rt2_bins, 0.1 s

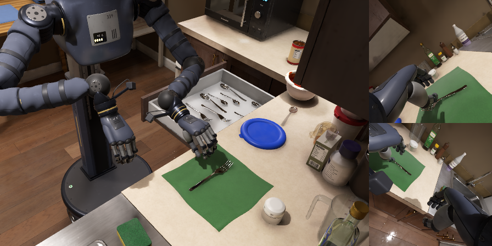R 541 -188 1022, 0 0 -100, 100 1 0, 34, tips 15 22 125, 21 71 126, 4 71 125, -12 72 122, -27 74 109. L 673 19 997, 59 3 -81, -81 1 -59, 27, tips 15 -26 124, 21 -68 126, 4 -68 125, -12 -69 122, -28 -71 109. Base. Camera 1175 -554 1741, -56 54 -63, 65 76 7

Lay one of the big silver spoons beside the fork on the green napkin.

0 128 128 128 128 128 128 166 128 128 128 128 128 128 128 128 128 128 128 128 128 128 128 128 128 128 128 128 128 184 128 128 128 128 128 128 128 128 128 128 128 128 128 128 128 128 128 128
